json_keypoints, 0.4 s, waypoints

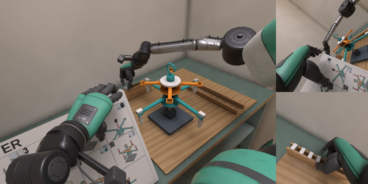R 737 22 96, 0 20 -98, 100 2 0, 20, tips 15 22 124, 15 71 126, 6 43 74, -10 40 66, -22 39 60. L 406 250 266, 54 -39 -74, -34 70 -62, 96, tips 15 12 123, 21 -106 124, 4 -106 125, -13 -107 122, -28 -104 102. Base. Camera 75 360 565, 70 -43 -57, -57 -82 -9
{"right": {"points": [737.1, -2.5, 213.8, 716.5, 21.4, 96.3, 756.6, 22.2, 96.3], "thumb": [15.1, 22.1, 124.5], "index": [15.4, 71.3, 125.7], "middle": [6.1, 43.2, 74.0], "ring": [-10.1, 39.9, 66.1], "little": [-21.6, 39.1, 59.7]}, "left": {"points": [341.1, 297.2, 355.3, 385.9, 290.9, 230.0, 425.9, 209.3, 302.0], "thumb": [15.1, 12.0, 123.1], "index": [21.1, -105.7, 124.2], "middle": [4.0, -106.2, 125.3], "ring": [-12.5, -106.9, 121.5], "little": [-28.1, -104.4, 102.2]}, "base": [0.0, 0.0, 0.000]}

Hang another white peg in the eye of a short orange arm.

{"right": {"points": [736.6, -0.7, 204.2, 716.7, 23.2, 86.6, 755.8, 24.0, 86.7], "thumb": [15.3, 22.9, 124.5], "index": [15.3, 70.9, 125.7], "middle": [5.8, 43.2, 73.3], "ring": [-10.1, 39.9, 66.2], "little": [-21.1, 39.2, 59.2]}, "left": {"points": [340.6, 297.4, 356.2, 385.8, 291.0, 230.9, 425.5, 209.4, 303.2]}, "base": [0.3, 0.1, 0.000]}
